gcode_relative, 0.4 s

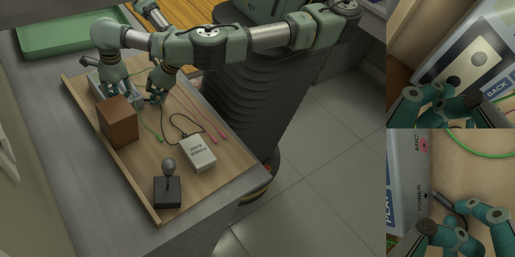R 461 -70 805, 35 -18 -92, -82 42 -39, 23, tips 0 29 103, 13 7 146, -13 7 146. L 577 -89 859, 0 0 -100, -24 -97 0, 23, tips 0 -28 101, -5 -6 140, -7 -22 140. Base. Camera 786 586 1578, -39 -48 -79, -84 53 10

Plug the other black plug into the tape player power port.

T1 G91 G1 X0.0 Y0.0 Z0.0 A0.0 B0.0 C0.0 S11.6
T1 M100 (index) -20.0 -12.0 -13.0
T1 M100 (middle) 20.0 -12.0 -13.0
T2 G91 G1 X0.0 Y0.0 Z0.0 A0.0 B0.0 C0.0 S22.9
T2 M100 (thumb) 0.0 -0.1 0.9
